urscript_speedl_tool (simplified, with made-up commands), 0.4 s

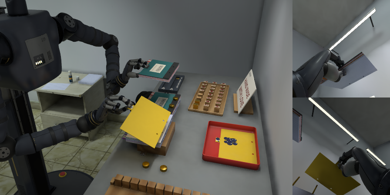R -72 481 874, 95 1 -30, 1 -100 0, 0, tips 17 47 120, 22 57 124, 6 55 123, -10 43 56, -22 42 51. L -7 426 1155, 96 -13 -24, 12 99 -5, 8, tips 14 -30 124, 23 -53 125, 6 -53 125, -10 -43 56, -22 -42 51. Base. Camera 1433, -1 45 89, 100 2 0

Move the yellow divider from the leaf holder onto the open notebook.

right: speedl(in_tool([0.124, -0.061, -0.023, -0.37, 0.00, 0.02]), a=5)
right: rq_move(255)
right: set_thumb([0.000, 0.000, 0.000])
right: set_index([0.000, 0.000, 0.000])
right: set_middle([0.000, 0.000, 0.000])
right: set_ring([0.000, 0.000, 0.000])
right: set_little([0.000, 0.000, 0.000])
left: speedl(in_tool([0.000, 0.000, 0.000, 0.00, 0.00, 0.00]), a=5)
left: rq_move(255)
left: set_thumb([0.000, 0.000, 0.000])
left: set_index([0.000, 0.000, 0.000])
left: set_middle([0.000, 0.000, 0.000])
left: set_ring([0.000, 0.000, 0.000])
left: set_little([0.000, 0.000, 0.000])
set_base([0.000, 0.000, 0.000])
